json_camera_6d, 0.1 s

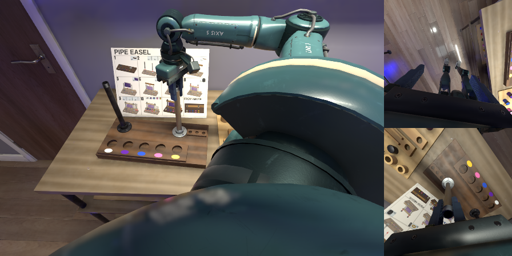R -52 -112 577, 0 67 74, -57 61 -55, 20. L -388 188 160, 0 67 75, 56 -62 55, 110. Base. Head -56 48. Camera 581, 0 -67 -74
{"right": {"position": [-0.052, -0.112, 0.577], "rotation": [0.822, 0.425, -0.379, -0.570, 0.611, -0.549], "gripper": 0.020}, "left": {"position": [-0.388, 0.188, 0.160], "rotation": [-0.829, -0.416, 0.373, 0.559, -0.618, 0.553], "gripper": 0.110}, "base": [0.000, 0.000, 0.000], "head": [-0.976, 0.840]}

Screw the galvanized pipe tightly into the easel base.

{"right": {"position": [-0.051, -0.113, 0.577], "rotation": [0.465, 0.656, -0.595, -0.885, 0.342, -0.315], "gripper": 0.000}, "left": {"position": [-0.388, 0.188, 0.160], "rotation": [-0.829, -0.417, 0.373, 0.559, -0.618, 0.553], "gripper": 0.110}, "base": [0.000, 0.000, 0.000], "head": [-0.975, 0.840]}
